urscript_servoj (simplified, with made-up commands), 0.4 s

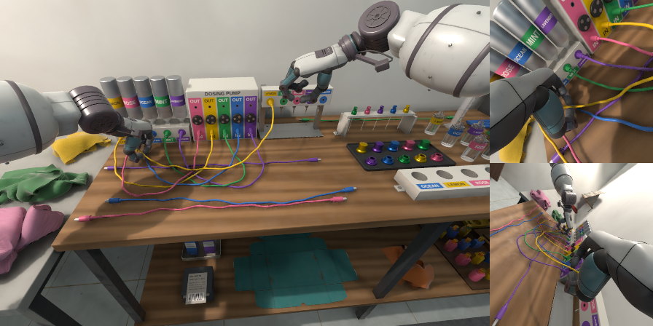R joints 129 49 -86 78 129 -60 -69, 878 -207 986, 26 21 -94, 6 97 23, 5, tips 24 40 133, 27 76 135, 9 54 93. L joints 133 51 -107 95 61 -49 39, 886 283 810, 7 15 -99, -97 25 -3, 0, tips 24 -42 133, 28 -71 134, 9 -53 89. Torso joints 286. Base. Head -5 38. Camera 259 -8 1249, 79 -6 -62, -8 -100 0
right: servoj([2.2552, 0.8573, -1.4932, 1.3646, 2.2501, -1.0529, -1.2000])
right: rq_move(245)
right: set_thumb([0.024, 0.040, 0.133])
right: set_index([0.027, 0.076, 0.135])
right: set_middle([0.009, 0.054, 0.093])
left: servoj([2.3128, 0.8972, -1.8753, 1.6511, 1.0710, -0.8623, 0.6888])
left: rq_move(255)
left: set_thumb([0.024, -0.042, 0.133])
left: set_index([0.028, -0.071, 0.134])
left: set_middle([0.009, -0.053, 0.089])
set_torso([0.286])
set_base([0.000, 0.000, 0.0000])
set_head([-0.0805, 0.6660])

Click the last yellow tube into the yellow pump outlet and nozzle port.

right: servoj([2.2570, 0.8558, -1.4943, 1.3638, 2.2487, -1.0544, -1.1975])
right: set_thumb([0.024, 0.041, 0.133])
left: servoj([2.3341, 0.9284, -1.8367, 1.6104, 1.2243, -0.8779, 0.5706])
left: rq_move(238)
left: set_thumb([0.024, -0.040, 0.133])
left: set_index([0.025, -0.083, 0.136])
left: set_middle([0.009, -0.054, 0.093])
set_base([0.000, 0.000, -0.0007])
set_head([-0.0791, 0.6661])
